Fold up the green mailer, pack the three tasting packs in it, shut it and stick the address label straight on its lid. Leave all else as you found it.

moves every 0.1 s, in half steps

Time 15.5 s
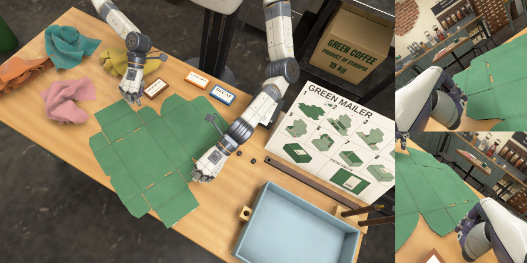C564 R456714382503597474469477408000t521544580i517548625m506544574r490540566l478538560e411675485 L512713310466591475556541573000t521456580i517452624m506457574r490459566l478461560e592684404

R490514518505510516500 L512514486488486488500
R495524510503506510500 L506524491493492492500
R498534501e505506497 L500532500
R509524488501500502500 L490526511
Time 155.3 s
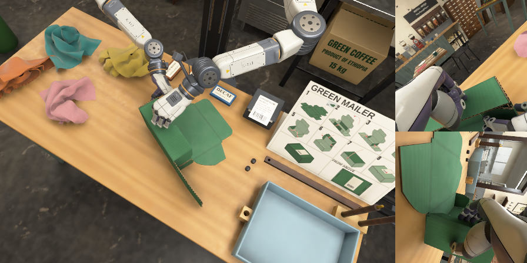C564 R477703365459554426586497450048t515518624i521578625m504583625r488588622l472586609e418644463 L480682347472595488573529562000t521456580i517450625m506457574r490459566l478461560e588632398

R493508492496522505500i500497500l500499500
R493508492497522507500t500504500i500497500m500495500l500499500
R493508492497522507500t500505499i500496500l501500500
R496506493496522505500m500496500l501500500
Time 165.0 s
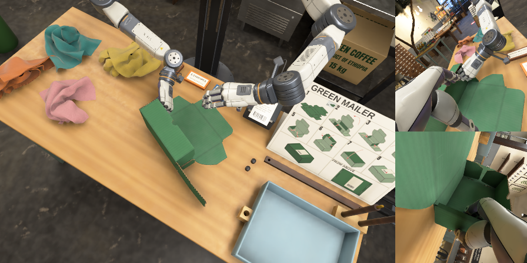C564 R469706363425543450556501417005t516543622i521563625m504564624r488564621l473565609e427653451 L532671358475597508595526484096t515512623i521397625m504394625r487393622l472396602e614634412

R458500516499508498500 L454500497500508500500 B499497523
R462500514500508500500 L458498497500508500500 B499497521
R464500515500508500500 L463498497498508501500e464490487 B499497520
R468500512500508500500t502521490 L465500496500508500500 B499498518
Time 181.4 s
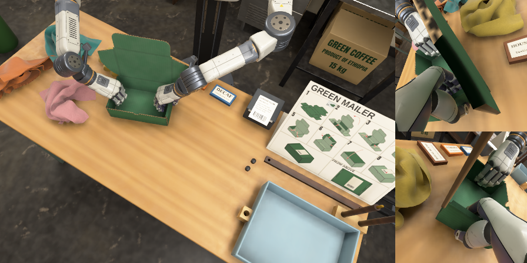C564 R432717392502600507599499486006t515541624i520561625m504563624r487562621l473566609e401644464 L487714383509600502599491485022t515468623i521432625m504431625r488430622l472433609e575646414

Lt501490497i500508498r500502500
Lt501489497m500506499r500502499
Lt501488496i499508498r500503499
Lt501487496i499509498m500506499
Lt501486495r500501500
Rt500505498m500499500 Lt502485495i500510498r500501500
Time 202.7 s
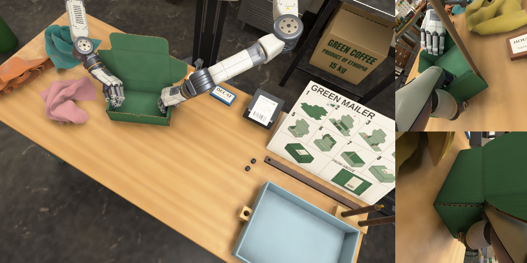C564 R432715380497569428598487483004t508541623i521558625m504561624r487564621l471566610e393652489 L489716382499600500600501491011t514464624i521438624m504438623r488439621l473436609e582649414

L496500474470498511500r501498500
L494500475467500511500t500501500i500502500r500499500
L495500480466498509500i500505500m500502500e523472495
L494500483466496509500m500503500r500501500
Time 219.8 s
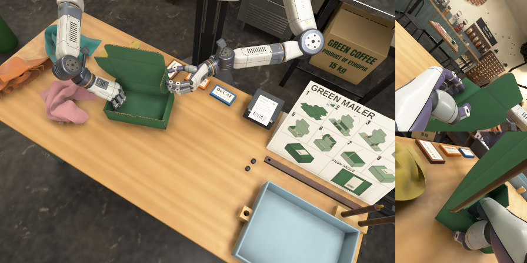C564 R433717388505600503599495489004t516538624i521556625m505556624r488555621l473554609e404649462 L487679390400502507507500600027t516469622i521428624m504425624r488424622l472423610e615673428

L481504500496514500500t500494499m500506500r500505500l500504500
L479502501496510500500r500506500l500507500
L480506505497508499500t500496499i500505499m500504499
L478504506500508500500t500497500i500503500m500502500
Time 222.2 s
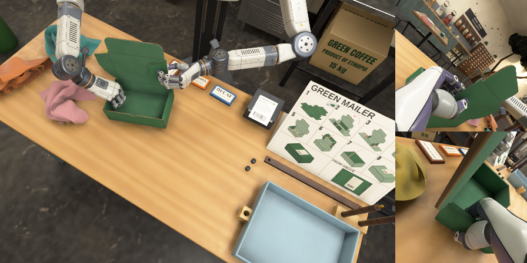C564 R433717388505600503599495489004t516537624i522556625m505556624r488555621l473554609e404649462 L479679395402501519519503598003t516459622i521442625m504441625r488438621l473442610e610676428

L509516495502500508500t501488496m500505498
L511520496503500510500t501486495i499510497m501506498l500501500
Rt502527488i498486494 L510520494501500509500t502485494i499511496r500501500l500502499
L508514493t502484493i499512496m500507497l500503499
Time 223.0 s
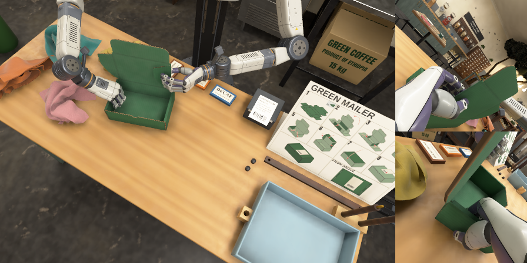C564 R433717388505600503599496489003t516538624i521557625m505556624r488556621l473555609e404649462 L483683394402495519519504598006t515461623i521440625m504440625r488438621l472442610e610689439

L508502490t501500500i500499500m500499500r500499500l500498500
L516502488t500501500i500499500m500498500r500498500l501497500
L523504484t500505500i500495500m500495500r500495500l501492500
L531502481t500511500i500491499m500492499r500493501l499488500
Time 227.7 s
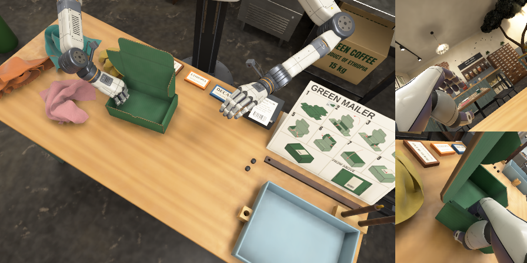C564 R437716392504600504596497473004t516539624i521557625m505557625r488556621l473555609e398647471 L535671351436553445541585534052t515487625i521420626m504420625r488419622l473417609e639661437

R539500530500538500500
R543500528499538498500
R543500525499538498500
R543498525500536500500e488482526
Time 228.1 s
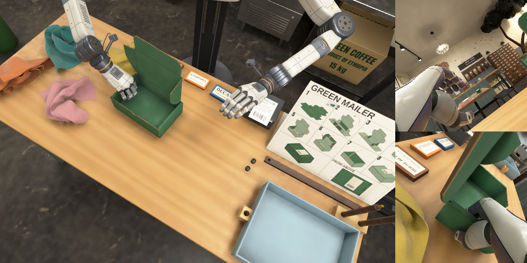C564 R446717398505600502585497448004t516539624i521557625m505557625r488556621l473555609e394645480 L535671351436553445541585534052t515487625i521420626m504420625r488419622l473417609e639661437

R547500523500536500500e489478521
R548500522500538500500
R550500521499538498500
R552498520499538498500
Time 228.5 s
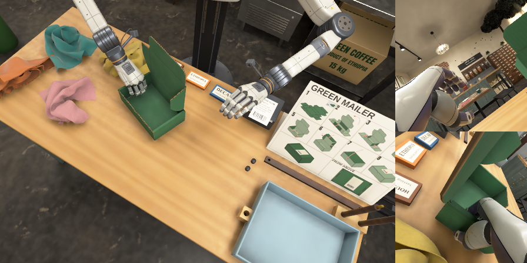C564 R456717403505600501568497427004t516539624i521557625m505557625r488556621l473555609e393641483 L535671351436553445541585534052t515487625i521420626m504420625r488419622l473417609e639661437

R553500517502536499500
R555500514502536499500
R555500509500538500500
R554500507500538500500
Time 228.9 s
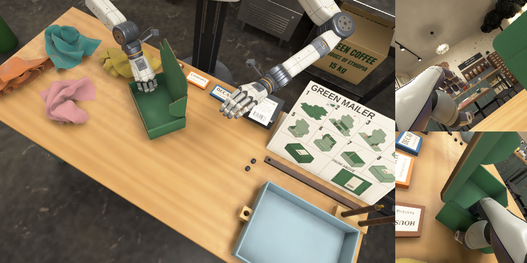C564 R467716406506600500547497412004t516539624i521558625m505557625r488556621l473555609e394644480 L535671351436553445541585534052t515487625i521420626m504420625r488419622l473417609e639661437

R555500506500538500500
R556500504500538500500m500493496
R557500501498538501500
R557500498498538501500e539536441
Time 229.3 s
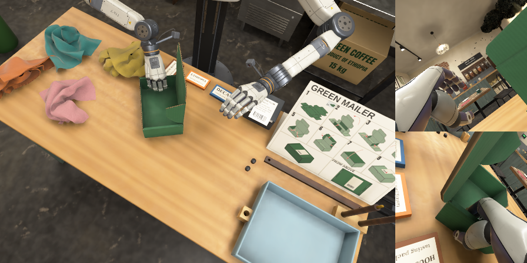C564 R479716407505600498521497402004t516539624i521558625m504557624r488556621l473555609e399652472 L535671351436553445541585534052t515487625i521420626m504420625r488419622l473417609e639661437

R556500496500538500500
R557500494500538500500
R557502494500538500500
R555502490500536500500
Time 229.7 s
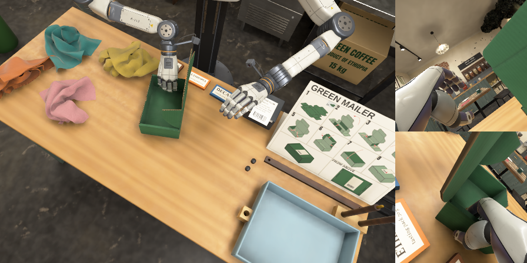C564 R491716405505600496494496400004t516539624i521558625m504557624r488556621l473555609e411661458 L535671351436553445541585534052t515487625i521420626m504420625r488419622l473417609e639661437

R556500487500536500500
R551500488501534502500t502520492i499488495m500495498e576528445
R533500492501522502500t500507498i500496499m500498500r500499500
Rt500499500i500501500m500501500r500501500l500501500
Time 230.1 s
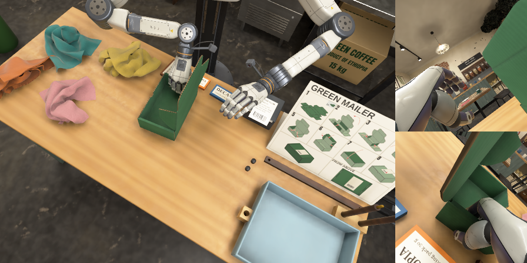C564 R500716403504600495473497404004t516539624i521558625m504557624r488556621l473555609e424667448 L535671351436553445541585534052t515487625i521420626m504420625r488419622l473417609e639661437

Rt500497500i500503500m500503500r500504500l500504500
Rt500495500i500505500m500505500l500506500
Rt499489500i500510500m500511500r500509500l500513500
Rm500508500r500509501l499510500
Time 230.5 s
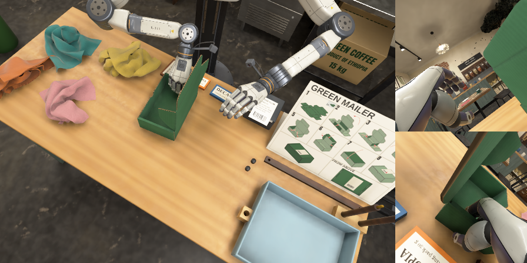C564 R501716403504600495471497404017t516532624i521564626m504563625r488561621l473562609e424667448 L535671351436553445541585534052t515487625i521420626m504420625r488419622l473417609e639661437

Rt499494500i500504499m500504500l500508500
hold
Ri500499500r500501500l500502500
R500492500
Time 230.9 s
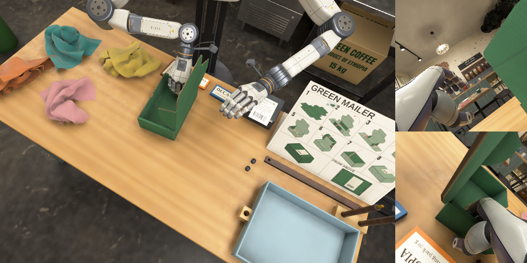C564 R501716403504600495471497404027t515526624i521568625m504567625r488568622l473570609e424667448 L535671351436553445541585534052t515487625i521420626m504420625r488419622l473417609e639661437

R500458500
R500422500
R500402500e499458479
R500406500e501454478
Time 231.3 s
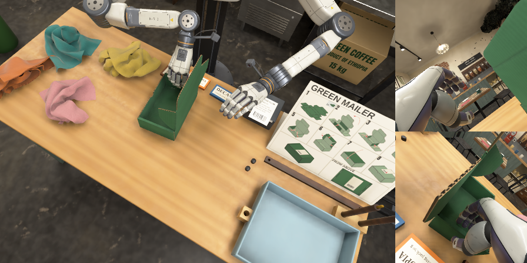C564 R501700403504600495471496404027t515526624i521568625m504567625r487568622l473570609e424661445 L535671351436553445541585534052t515487625i521420626m504420625r488419622l473417609e639661437

R502440499
hold
hold
R500500500
L500498500
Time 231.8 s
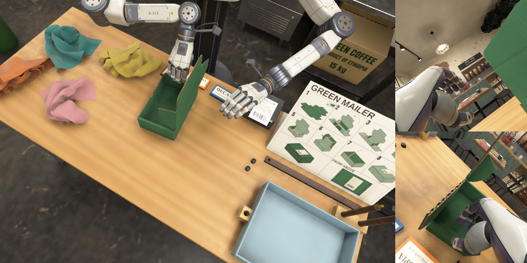C564 R501695403504600496471497404027t515526624i521568625m504567625r487568622l473570609e424658443 L535671351436553445541585534052t515487625i521420626m504420625r488419622l473417609e639660437

R500490500e500492500 L500490500e501488497
R500476500e500476500 L500476500e501474497
R500460500e500462500 L500460500e500462500
R498450501e500454500 L501450502e501456502
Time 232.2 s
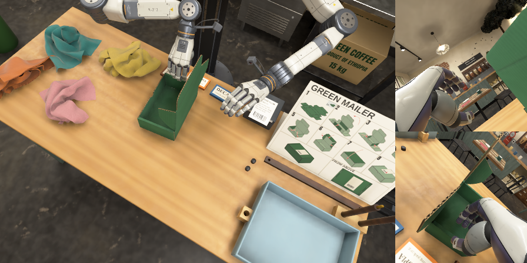C564 R501690403504600496471497404027t515526624i521568625m504567625r487568622l473570609e424653443 L535667351436553445541585534052t515487625i521420626m504420625r488419622l473417609e639656437

R498446501e499450498 L499444503e500456500
R500452500e499454498 L500450500e500458500
R500460500e500460500 L499460498e500460500
R500462500e500460500 L499464498e500460500
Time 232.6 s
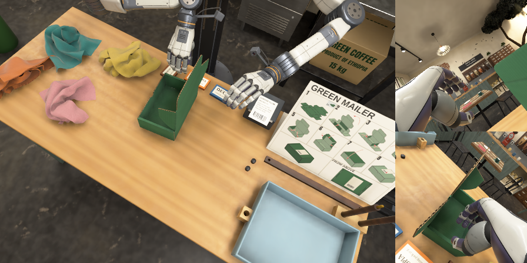C564 R501680403504600495471497404027t515526624i521568625m504567625r487568622l473570609e424644443 L535656351436553445541585534052t515487625i521420626m504420625r488419622l473417609e639647437

R500462500e500460500 L500460500e500460500
R500460500e500460500 L501460502e500460500
R500468500e499464503 L501468502e500460500
Re499476503 L500484500e499470498
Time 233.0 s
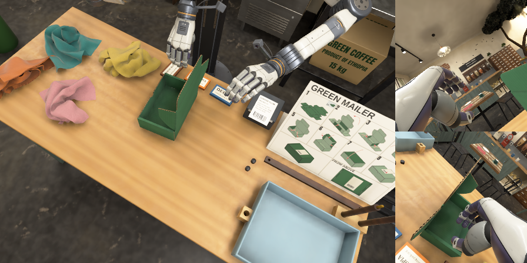C564 R501672403504600495471497404027t515526624i521568625m504567625r487568622l473570609e424635443 L535648351436553445541585534052t515487625i521420626m504420625r488419622l473417609e639638437

R500498500
hold
hold
hold
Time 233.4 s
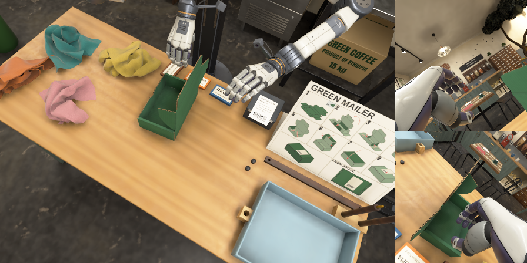C564 R501672403504600496471497404027t515526624i521568625m504567625r487568622l473570609e424634443 L535648351436553445541585534052t515487625i521420626m504420625r488419622l473417609e639637437

hold
R500498500t500495501i500507500m500503501
Rt500477502i500524499m500517501r500508501l500503500
Rt499457495i500543492m500536497r499527499l498515499
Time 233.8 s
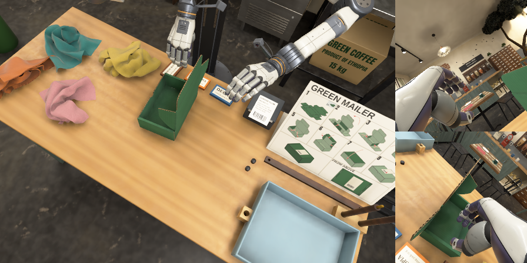C564 R501672403504600495471497404041t515519626i521577626m504572626r487570622l473571609e424634443 L535648351436553445541585534052t515487625i521420626m504420625r488419622l473417609e639637437

Rt498450486i500547486m500549489r500548491l496533493
Rt499461482i500538483m500541486r500551483l496544482
Rl497535480
Rt501491492m500513492l501519485
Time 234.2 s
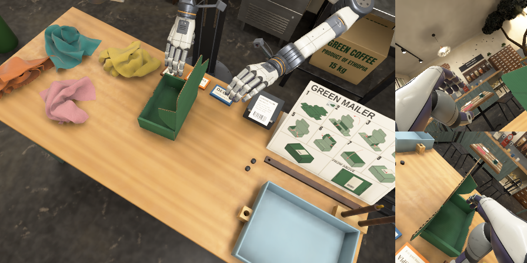C564 R501672403504600495471497404096t514467610i521628609m504624613r487625609l468616594e424634443 L535648351436553445541585534052t515487625i521420626m504420625r488419622l473417609e639637437

Rt501497496m500507495r500506496l502507492
Rt501501501i500495504m500497503r500497503l503498502
R495508503500488500500t501510508i500487510m500488509r500488510l503490509
R489518509498472501500t500512510i500487510m500488510l502491509
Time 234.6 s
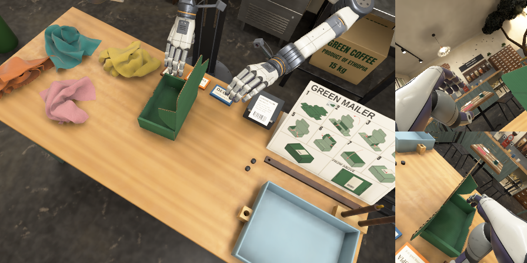C564 R501672403504600496474497403096t515467610i521624612m504624614r487625610l471618591e423634444 L535648351436553445541585534052t515487625i521420626m504420625r488419622l473417609e639637437

R485524514498462501500t500512508i500487509m500488509r500487509l501490509
R484524517500460500500i500488508m500488507r500487508l500490508
R485524518500462500500t500504502i500488506m500486505r500487506l500490507
R486526523500462500500t500504502i500486505m500487503r500487503l500488507
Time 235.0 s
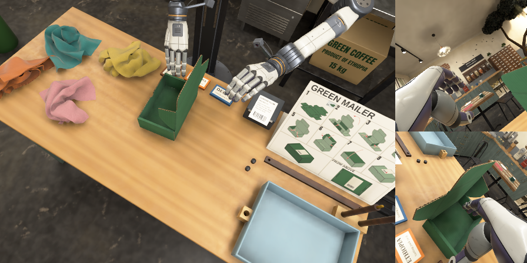C564 R497677406504600496502496400096t515479618i521609623m504608624r487608621l472604602e413634453 L535648351436553445541585534052t515487625i521420626m504420625r488419622l473417609e639637437

R488530526500462500500t500506503i500485502m500489501r500488501l500491505e457488545
R487530529501462502500t500508504i500491500m500488500r500488500l500492504
R487530533501462502500t500511504i500494498m500495500r500495500l500496502
R487532536500460500500t500511503i500499499m500495500r500496500l500497501
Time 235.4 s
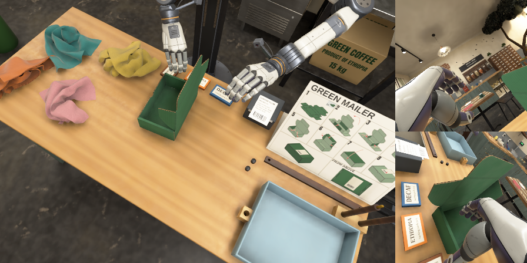C564 R495684413503600498530497405090t515488623i521592626m504594625r487594622l472594607e406631462 L535648351436553445541585534052t515487625i521420626m504420625r488419622l473417609e639637437

R486536539500462500500t500509502i500499500m500497500r500498500
R486538539501462502500t500507500
R487540541501462502500t500506500
R486544539499462503500t500505500r500499500
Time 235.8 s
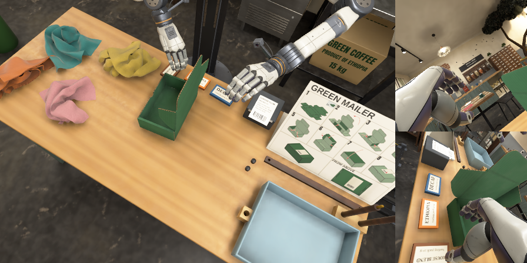C564 R492691421503600499555497417077t515499624i521591626m504591625r487592622l472592608e400630471 L535648351436553445541585534052t515487625i521420626m504420625r488419622l473417609e639637437

R488548538499462503500i500498500m500499500
R487548536501462502500t500507501i500496500m500498500
R486550532501462502500t500502500i500501500m500500501
R486550527502462503500i500502500m500501500e499488498
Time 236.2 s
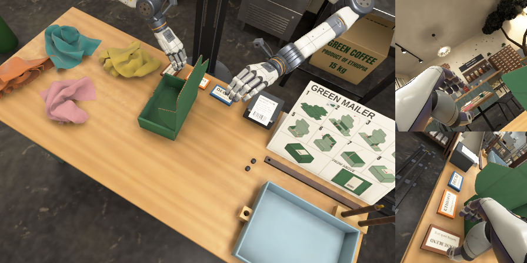C564 R489702429501600499576499435070t515505625i521589626m504590625r487591622l472592608e397629476 L535648351436553445541585534052t515487625i521420626m504420625r488419622l473417609e639637437

R490536518499474503500e500488496
hold
hold
hold
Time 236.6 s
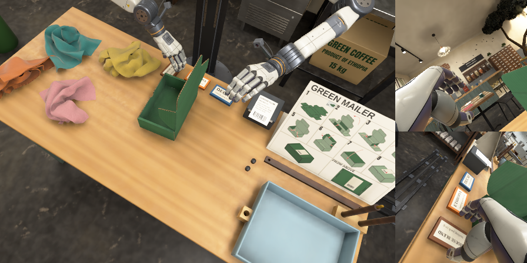C564 R488706431500600499583499445073t515503624i521591626m504591625r487591622l472592608e397628475 L535648351436553445541585534052t515487625i521420626m504420625r488419622l473417609e639636437

hold
hold
hold
R501498502
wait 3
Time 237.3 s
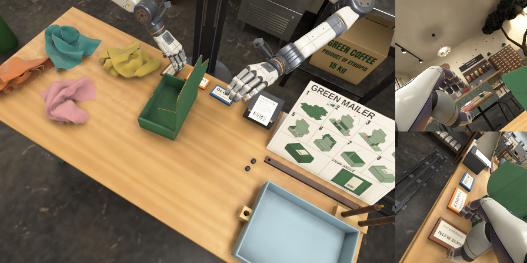C564 R488706431500600499583499444073t515503624i521591626m504591625r487591622l472592608e397628475 L535648351436553445541585534052t515487625i521420626m504420625r488419622l473417609e639636437

R498522501
R498544501
R498554501
R500550500
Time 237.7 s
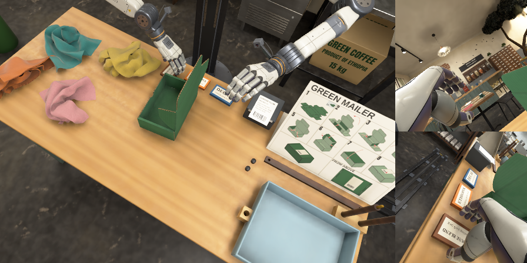C564 R488713431500600499583500444073t515503624i521591626m504591625r487591622l472592608e399631475 L535648351436553445541585534052t515487625i521420626m504420625r488419622l473417609e639636437

R500532500
hold
R500500500
Rt500505500i500496500m500495500r500495500l500492501
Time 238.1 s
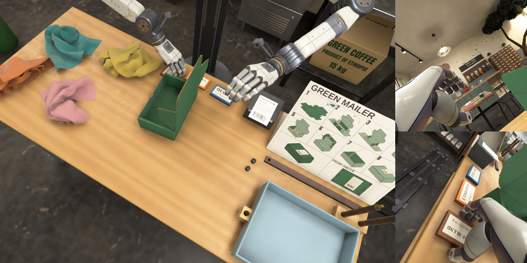C564 R488717431500600499583499444073t515503624i521591626m504591625r487591622l472592608e399633475 L535648351436553445541585534052t515487625i521420626m504420625r488419622l473417609e639636437

Rl500491501
Rt500505500i500496500m500495500r500495500l500492501
Rt500505500i500496500m500495500r500495500l500494500
Ri500496500m500495500r500495500l500494500
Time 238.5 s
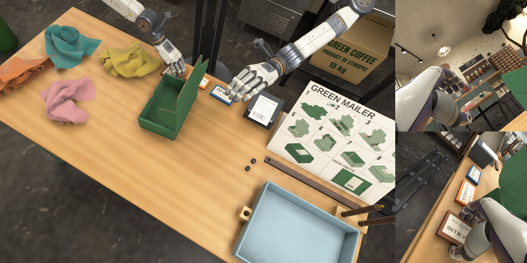C564 R488717431500600499583499444062t515509624i521586626m504585625r487585622l472582609e399633475 L535648351436553445541585534052t515487625i521420626m504420625r488419622l473417609e639636437

Rt500504500i500496500m500495500r500495500l500495500
Rt500504500i500495500m500495500r500495500l500494500
Rt500499500i500495500m500500501r500495500l500494500
Ri500495500m500501500r500501500l500495500
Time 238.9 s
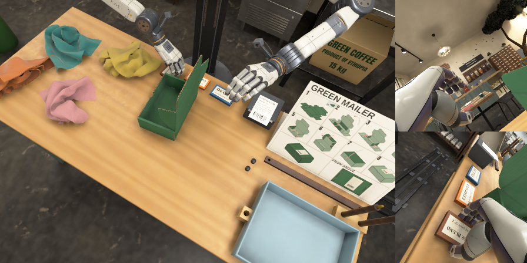C564 R488717431500600499583499444056t515510624i521581626m504581626r487580622l472574609e399633475 L535648351436553445541585534052t515487625i521420626m504420625r488419622l473417609e639636437

Rt500504500i500499500m500499500r500499500l500504500
Rt500512499i500498499m500497499
Rt501518498i500495499m500495499
Ri500493499r500498499
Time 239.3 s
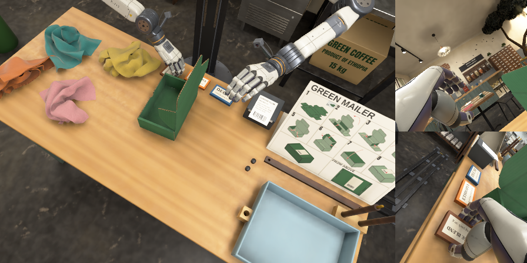C564 R488717431500600499583499444054t516512624i521581625m504581625r487580622l473578609e399633475 L535648351436553445541585534052t515487625i521420626m504420625r488419622l473417609e639636437

Rt500516498i500491499m500494499r500497499l500498500
Rl500498500
hold
hold
R500456500
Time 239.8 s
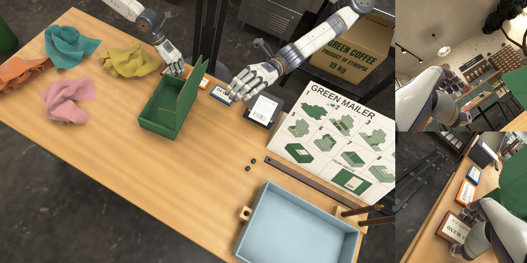C564 R488717431500600499583499444053t516512624i521580625m504580625r487580621l473576609e399633475 L535648351436553445541585534052t515487625i521420626m504420625r488419622l473417609e639636437

R499414498
R500394493500498500500
R500400481503496501500
R499424449503492501500
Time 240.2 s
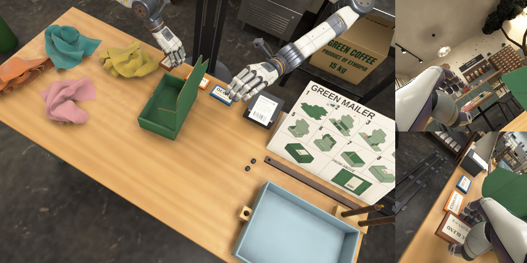C564 R488698429500600499584500445053t516512624i521580625m504580625r487580621l473576609e396624475 L535648352436553445541585534052t515487625i521420626m504420625r488419622l473417609e639636437

R498452419500488500500e514460454
R497476402500488500500
R495488395500488500500
R496494393500488500500
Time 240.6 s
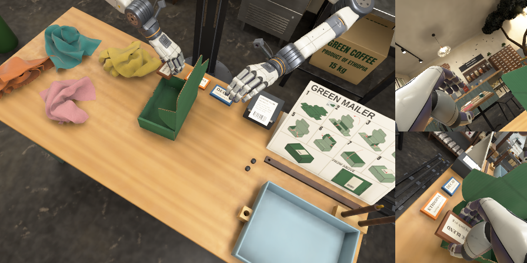C564 R487691410500600500588500453053t516512624i521580625m504580625r487580621l473576609e401618465 L535648351436553445541585534052t515487625i521420626m504420625r488419622l473417609e639636437

R497496394500488500500
R496498397500488500500t499515498r501498500
R497508402499488498500
R499540421e544530457
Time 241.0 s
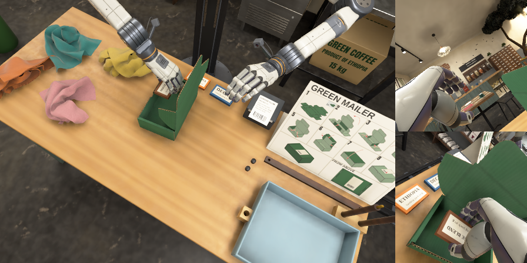C564 R486691389500600500592500461053t515512624i521580625m504580625r488580621l473576609e409621453 L535648351436553445541585534052t515487625i521420626m504420625r488419622l473417609e639636437

R503574447498498501500e544542464
R505596474e536550478
R504600491e530554489
R502582499e521542496
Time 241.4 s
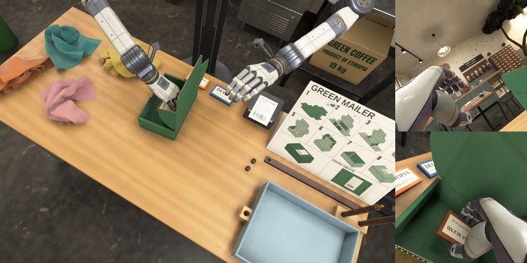C564 R487709381500600500592500462053t515512624i521580625m504580625r488580621l473576609e417630448 L535648351436553445541585534052t515487625i521420626m504420625r488419622l473417609e639637437

R503556501
R501528502
hold
hold
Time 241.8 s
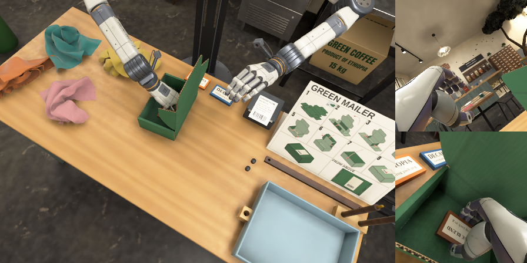C564 R487716381500600500592500462053t515512624i521580625m504580625r488580621l473576609e419635448 L535648351436553445541585534052t515487625i521420626m504420625r488419622l473417609e639636437

hold
Rt500508500i500496500m500497500r500499500
Rt499500500i500499500m500499500r500499500
Rt500498500i500502500m500502500r500502500l500502500
Rt500496500i500504500m500504500r500505500l500505500
Rt500494500i500508500m500508500r500508500l500512500
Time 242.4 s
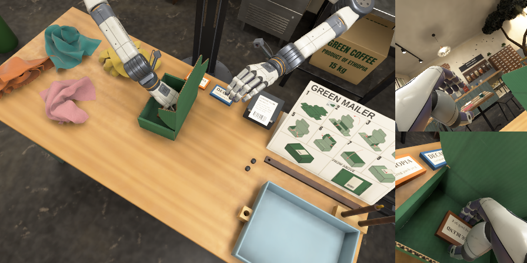C564 R487716381500600499592500462060t515509624i521583625m504583625r488584622l473580609e419635448 L535648351436553445541585534052t515487625i521420626m504420625r488419622l473417609e639636437

Rt500495500i500506500m500506500l500512500
Rt500498500i500503500r500503500
hold
hold
hold
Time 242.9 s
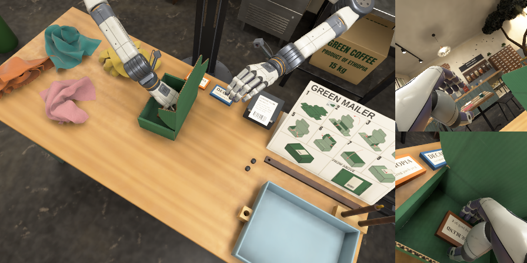C564 R487716381500600499592500462068t515505624i521588625m504588625r488588622l473590609e419635448 L535648351436553445541585534052t515487625i521420626m504420625r488419622l473417609e639636437

R500484500
R498456501
R496436500
R494428501
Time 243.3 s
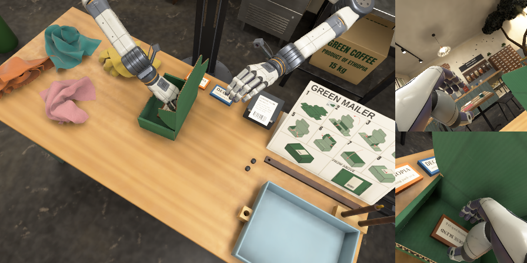C564 R486707381500600499592500462068t515505624i521588625m504588625r488588622l473590609e417630448 L535648351436553445541585534052t515487625i521420626m504420625r488419622l473417609e639636437

R499446505502508499500t500497500i500503500m500503500r500503500l500503499e483462503
R506474510501522497500
R512492516501534497500t500498500
R513492522501538497500
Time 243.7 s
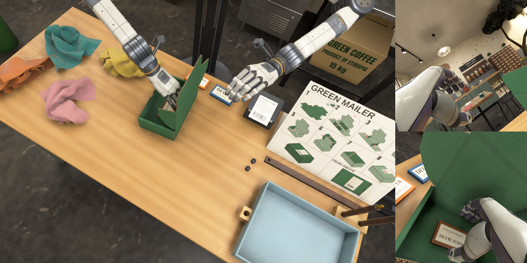C564 R487702383501600500586499449073t515503624i521591625m504591625r488591622l473593608e413624450 L535648351436553445541585534052t515487625i521420626m504420625r488419622l473417609e639636437

R515482528501540497500
R516476535502540496500
R518468538502540496500
R518462541502540496500
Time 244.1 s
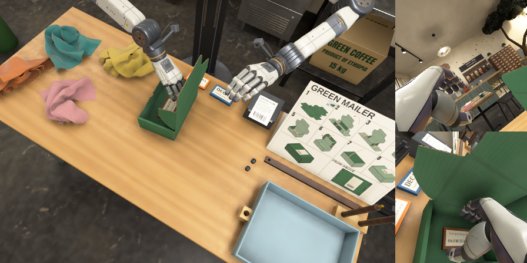C564 R491695391503600500565498424073t515503624i521591625m504591625r488591622l473593608e410620453 L535648351436553445541585534052t515487625i521420626m504420625r488419622l473417609e639636437

R517458544501538495500
R518456545501538495500
R522458548501540495500
R523462547501540495500
